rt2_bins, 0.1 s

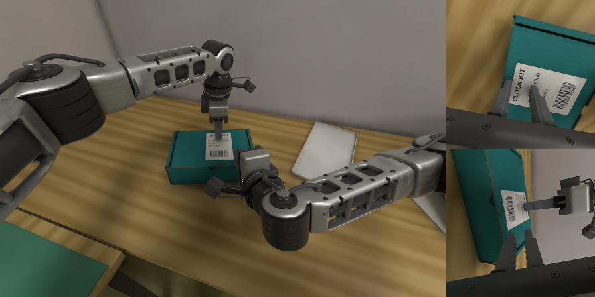R 420 -63 931, 92 16 -37, 36 6 93, 14. L 550 -22 913, 5 0 -100, -100 2 -5, 29. Base. Head -4 43. Camera 123 -6 1241, 73 -5 -68, -7 -100 0

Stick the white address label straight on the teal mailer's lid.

0 133 111 131 128 134 125 222 116 128 128 128 131 128 189 128 128 128 128 128
